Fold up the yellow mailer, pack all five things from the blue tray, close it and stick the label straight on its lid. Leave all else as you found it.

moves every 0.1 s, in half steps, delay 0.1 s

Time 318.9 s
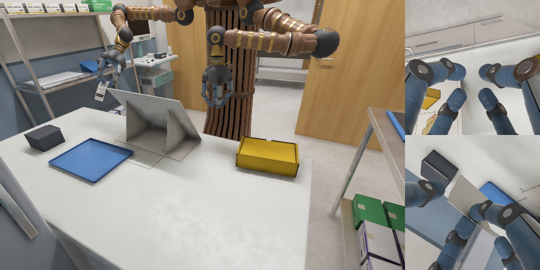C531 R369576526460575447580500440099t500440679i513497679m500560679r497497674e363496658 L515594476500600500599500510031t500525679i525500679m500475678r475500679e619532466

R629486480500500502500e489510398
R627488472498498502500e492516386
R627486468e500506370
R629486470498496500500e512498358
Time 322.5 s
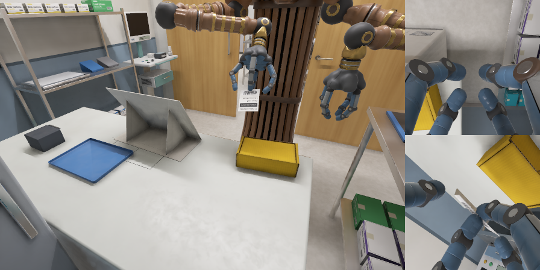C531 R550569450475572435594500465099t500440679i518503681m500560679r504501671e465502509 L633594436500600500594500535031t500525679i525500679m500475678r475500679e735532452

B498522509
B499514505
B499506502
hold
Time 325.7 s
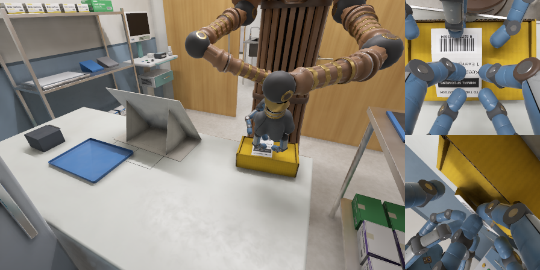C531 R562611430462550422591505459099t500440679i518503681m500560679r504501671e496530489 L561608410516589543588468535031t500525679i525500679m500475678r475500679e642534426

R502500504
hold
hold
hold
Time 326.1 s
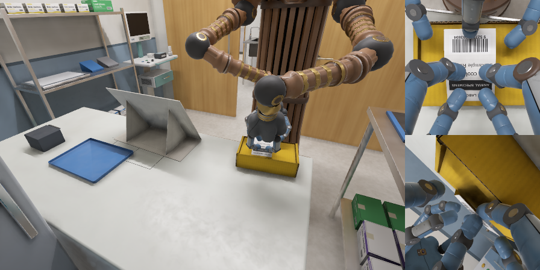C531 R562613431462550422591505459099t500440679i518503681m500560679r504501671e496531489 L556611413516588544588466534031t500525679i525500679m500475678r475500679e639535427

hold
hold
R502500500
hold
hold
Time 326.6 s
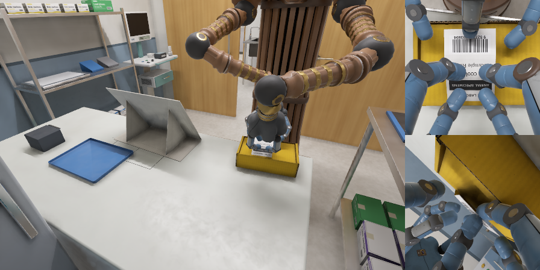C531 R562613431462550422591505459099t500440679i518503681m500560679r504501671e496531489 L556610413516588544588467534031t500525679i525500679m500475678r475500679e639535427

R502498502
hold
R502498504
R504498508
R504498510 L502504502
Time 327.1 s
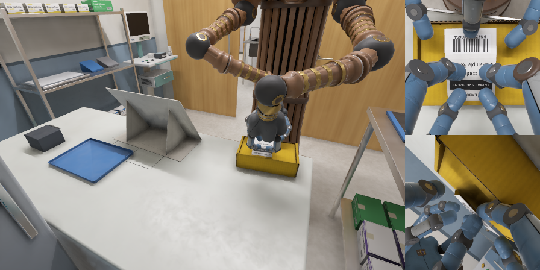C531 R562613431462550422591505459099t500440679i518503681m500560679r504501671e496531489 L556611413516588544588467534031t500525679i525500679m500475678r475500679e639535427

L502516504
L500526504e482504507
L500528504
L502520504
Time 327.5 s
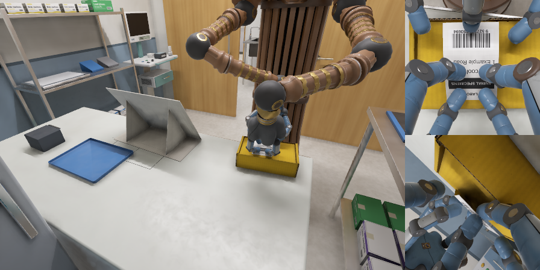C531 R563613432462550422591505459099t500440679i518503681m500560679r504501671e496532489 L556615413516588544588467534031t500525679i525500679m500475678r475500679e638536428

hold
Lm499499501
Lr497498501
Lm499498502
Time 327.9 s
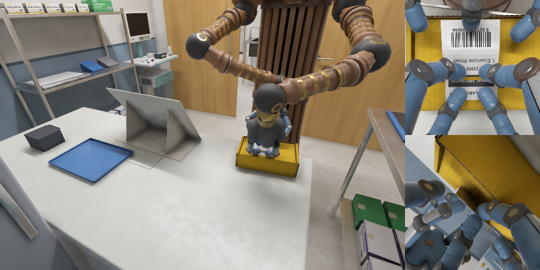C531 R563613432462550422591505459099t500440679i518503681m500560679r504501671e496532489 L556616413516588544588467534029t500525679i525500679m501477678r477501678e638537428

Ri500500501r492500502 Lm498497502
Ri500499500 Lr496497502
Ri500500499r492500502
Ri500500499r490500504 Lm498496502r496497502
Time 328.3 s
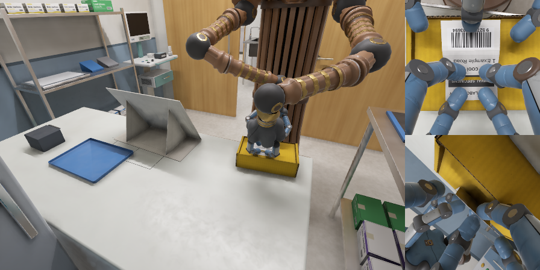C531 R563613432462550422591505459099t500440679i518503681m500560679r498501672e496532489 L556616413516588544588467535028t500525679i525500679m501477678r477501678e638537428

Rr488500505 Lm498495503r495497503
Rr487500506
Ri500500501r486500505 Lr495496503
Lm498494503
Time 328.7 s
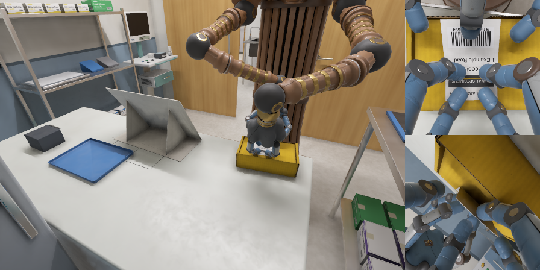C531 R563613432462550422591505459099t500440679i518503681m500560679r485501678e496532489 L556616413516588544588467535029t500525679i525500679m501477678r477501678e638537428

Rr494500502 Lr494496503
hold
Lm497493503
Lr493496502
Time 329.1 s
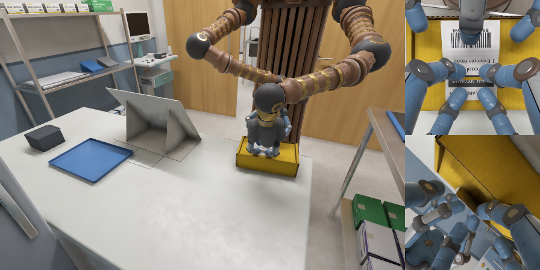C531 R563613432462550422591505459100t500440679i518503682m500560679r478501680e496532489 L556616413516588544588467535029t500525679i525500679m500477679r477501679e638537428

hold
R502500504 Lr492496502
R504500508 Lm497492503
R504498510 Lr493496503
R504498512 Lr493496503
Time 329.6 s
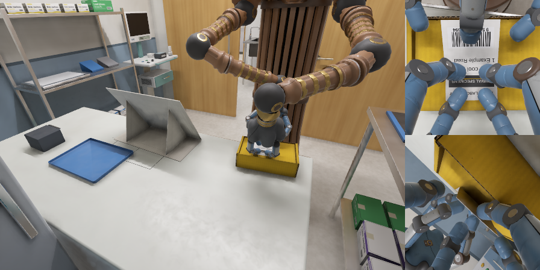C531 R563613433462550422591505459100t500440679i519503682m500560679r478501680e497532489 L556616413516588544588467534029t500525679i525500679m500477678r476500678e638537428

R507498518 Lm497491503
R511496528
R513492534 Lr492496504
R515492536e510506496 Lm497491504
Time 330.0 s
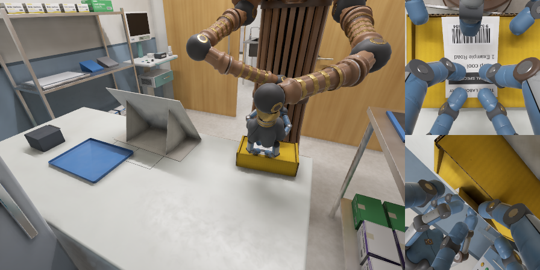C531 R564613435462550422591505459100t500440679i521504683m500560679r478501680e497533489 L556616414516588544588467534029t500525679i525500679m500477678r476500678e638537428

R515488540510500498500e500498500 L502500502m497491504r492497504
R515480546528502491500i499500499e476488513 L502490502m497491504
R493474548540500485500e441468536 L504482510496500500500
R457472543541498483500 L509478526490500502500r495499502
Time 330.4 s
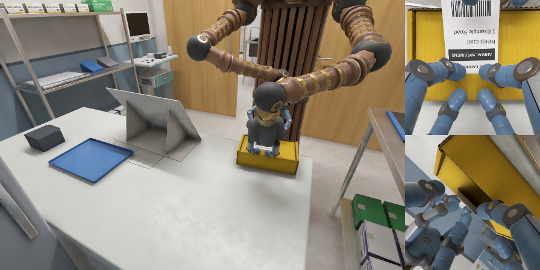C531 R567611444463558428591506459100t500440679i518504682m500560679r478501680e496533490 L556615414516588544588467534033t500525679i525500679m499472680r473498680e638536428

R423472536537498481500 L513478538484500506500m501503499r503502499
R405472531533498481500 L515482544482500507500m502507497r506503497
R397474527531498483500e390416621 L513488536488498504500m503507497r506503497
R395474523529496483500e410410623 L509494518496500502500m502505498r504502498
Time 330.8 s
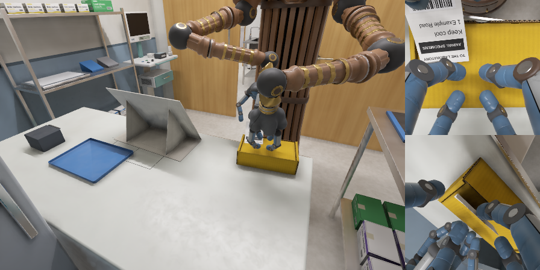C531 R553606453473580446592505462100t500440679i518504681m500560679r478501680e474521507 L558611420513593534589474538035t500525679i525500679m498470681r471498681e650536425

R395476521529496483500 L504498504
R395476519529498483500
R406478517526498485500
R428482514520498489500
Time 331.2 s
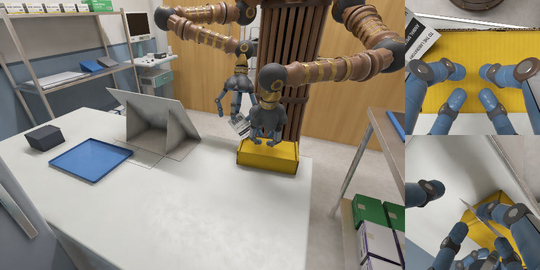C531 R534602458483591462594503465100t500440679i518504681m500560679r478501680e457503533 L559611422512594532589475538031t500525679i525500679m500475679r475500679e652536424

R456488511512498494500e489468538
R482492505506500496500e496486516
Re502496498
hold
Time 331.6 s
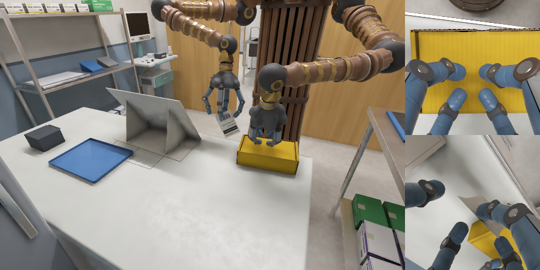C531 R520599461491596474594500466100t500440679i518504681m500560679r478501680e454495544 L559611422512594532589475538031t500525679i525500679m500475679r475500679e652537424

R502500500 L502498502
hold
hold
R504498500 L504498502
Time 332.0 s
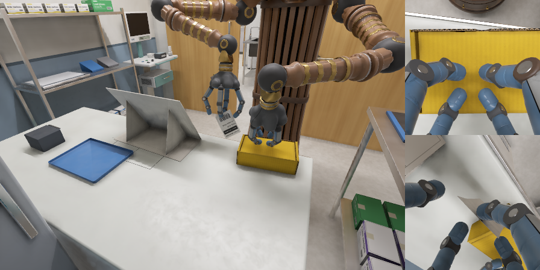C531 R520599461491596474594500466100t500440679i518504681m500560679r478501680e454495544 L559611422512594532589475538031t500525679i525500679m500475679r475500679e652536424

hold
hold
hold
hold
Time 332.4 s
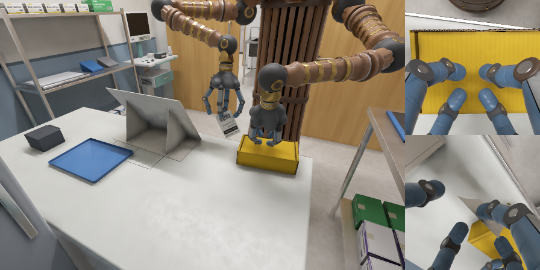C531 R520599460491596474594500466100t500440679i518504681m500560679r478501680e454495543 L559611422512594532589475538031t500525679i525500679m500475679r475500679e652536424

hold
hold
R502478502 L516470488502500500500
R502458502 L529444469506500498500
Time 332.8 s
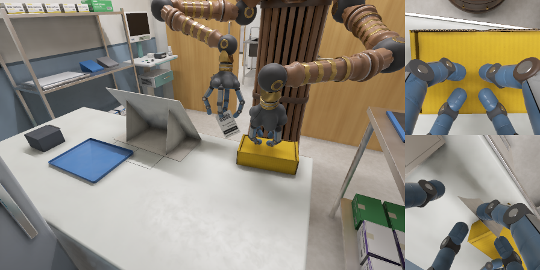C531 R520599460491596474594500466100t500440679i518504681m500560679r478501680e454495543 L559611422512594532589475538031t500525679i525500679m500475679r475500679e652536424

R504450500500500502500 L538442441508498498500
R510452498500502504500 L542456423506500498500e498466490
R520458487500504508500 L543466409506500498500e490464492
R529468477500508512500 L541470409506500498500e480468497
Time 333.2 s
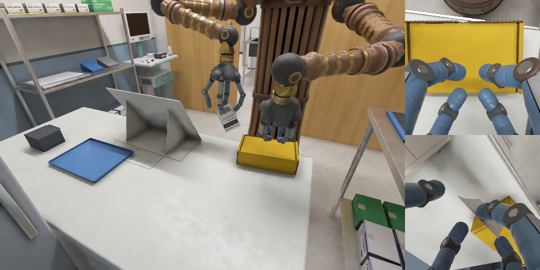C531 R521590460490596474594501465100t500440679i518504681m500560679r478501680e454488544 L566600410513592537589472537031t500525679i525500679m500475679r475500679e655530422

R537480469501512518500 L536476423
R545492465501512520500e557488386 L528482445
R549496464499512522500e564492384 L517488471500500498500
R547496465499514522500e571498388
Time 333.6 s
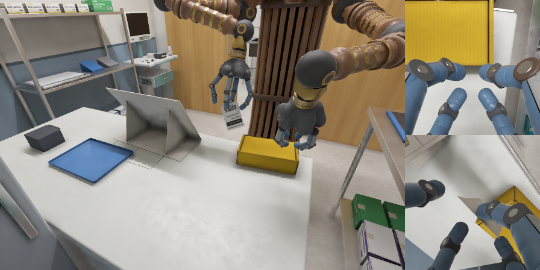C531 R526585455479595476591510459100t500440679i518504681m500560679r478501680e463484526 L573595395514591540588470537031t500525679i525500679m500475679r475500679e653525421

R547496465501514522500e577502392
R547498465501514522500e581506397
R547498463499514522500e585510405
R547498463499514522500e587510413
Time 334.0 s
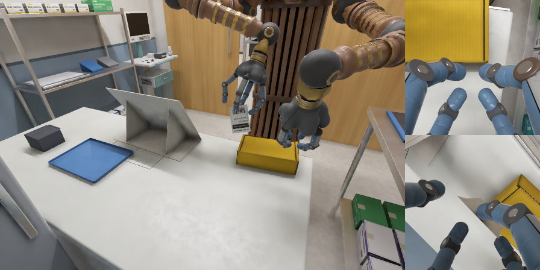C531 R537585446460589479582526449100t500440679i518504681m500560679r478501680e478484503 L574594392515590540588470537031t500525679i525500679m500475679r475500679e652524421

R547500465499512522500
R545500465499510520500
R543504469498508514500
R539510473498506510500
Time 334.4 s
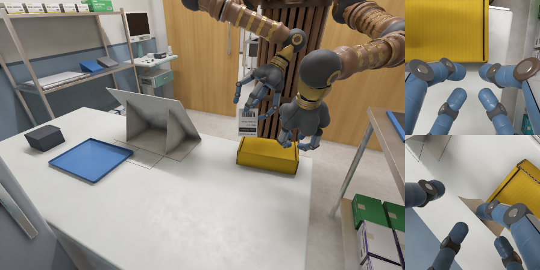C531 R546585437444581483572538442100t500440679i518504681m500560679r478501680e497486486 L574594392515591540588470537031t500525679i525500679m500475679r475500679e652524421

R535514475498504506500
R531514477496502504500e545516473
R531516479
R531516479
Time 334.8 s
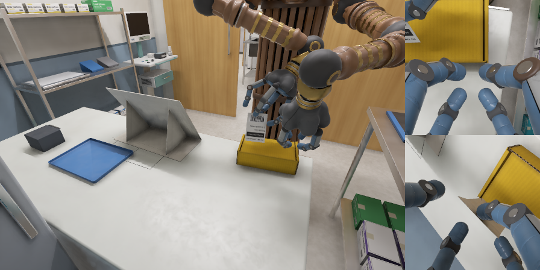C531 R554588431439578485567541439100t500440679i518504681m500560679r478501680e509490478 L574594392515591540588470537031t500525679i525500679m500475679r475500679e652524421

R529516479496498500500
R525514481
R518508491498500500500
R506502500
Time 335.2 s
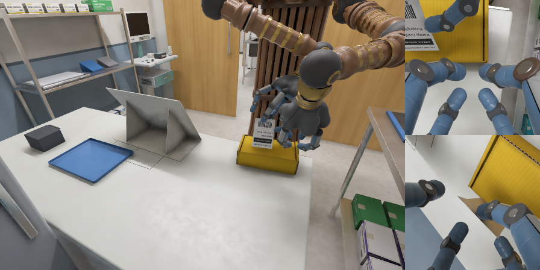C531 R560591426439577483568540438100t500440679i518504681m500560679r478501680e516494474 L574594392515591540588470537031t500525679i525500679m500475679r475500679e652524421

hold
hold
hold
hold
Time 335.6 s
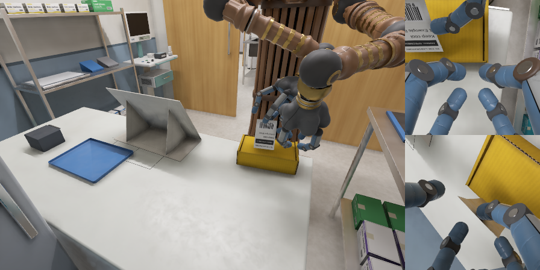C531 R561592425438577483567540438100t500440679i518504681m500560679r478501680e516495474 L574594392515591540588470537031t500525679i525500679m500475679r475500679e652524421

R498498502
R498498504 L498498502
R498498504
hold
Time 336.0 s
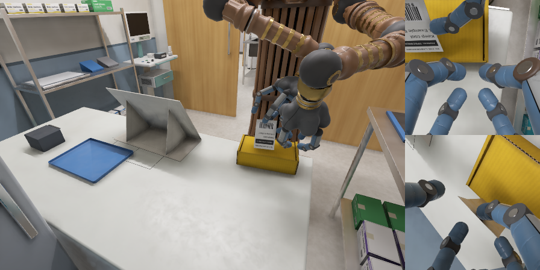C531 R561592426439577483567540438100t500440679i518504681m500560679r478501680e516495474 L574594392515591540588470537031t500525679i525500679m500475679r475500679e652524421

L500498504
hold
R500506502498500502500
R500518504492502504500
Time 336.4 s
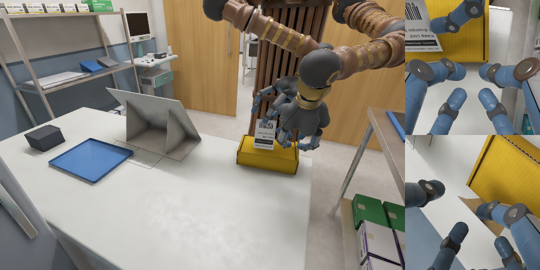C531 R561592426439577483567540438100t500440679i518504681m500560679r478501680e516495474 L574594392515591540588470537031t500525679i525500679m500475679r475500679e652524421

R500526506488502506500e518516491
R502528508486502508500
R504526512484502508500
R507524522482500507500
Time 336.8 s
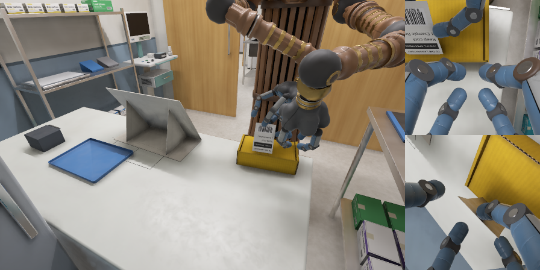C531 R561597426435573479565538434100t500440679i518504681m500560679r478501680e519498472 L574594392515591540588470537031t500525679i525500679m500475679r475500679e652524421

R507522526482500507500
R507520526482500507500
R507522524484500506500
R507524522484500504500
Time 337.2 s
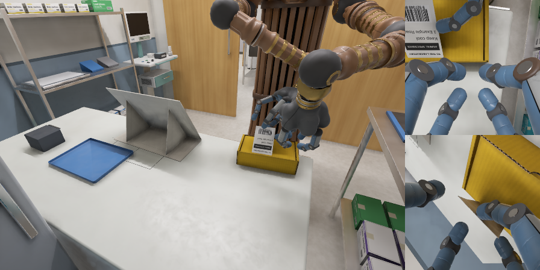C531 R562601429432567471563533430100t500440679i518504681m500560679r478501680e523502471 L574594392515591540588470537031t500525679i525500679m500475679r475500679e652524421

R505520518486500504500 L490504514
R504514514490500504500e514514496 L475512533
R502512512494500502500e516508496 L461520547502500500500
R500510510494500502500e508510498 L456524553
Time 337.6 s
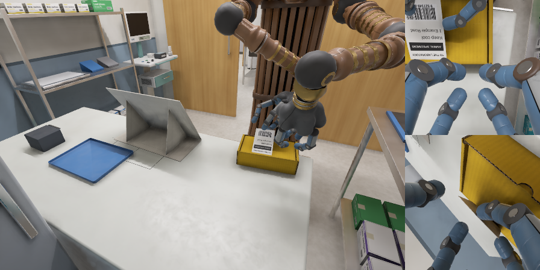C531 R563606433429560463562528426100t500440679i518504681m500560679r478501680e527507469 L572596395515591540588470537031t500525679i525500679m500475679r475500679e651525422

R500510508494500502500e510514498 L456528555502500500500
R502510508494500502500 L462528553502502500500
R502510508 L470530549504500498500
R502508506498500500500 L475532545
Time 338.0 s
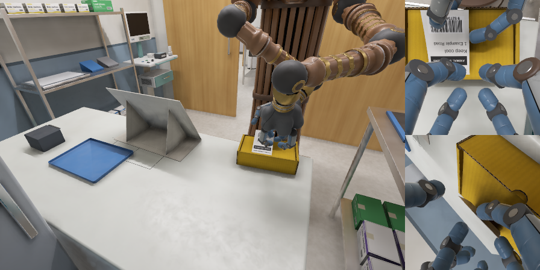C531 R564609434428557461561525425100t500440679i518504681m500560679r478501680e529509469 L563602406515590541588469535031t500525679i525500679m500475679r475500679e646530424

R500508506498500500500 L479532541504500500500
R500508506498500502500 L483528537e478518511
R500506504 L489522528502500500500e486510508
R500502502498500500500
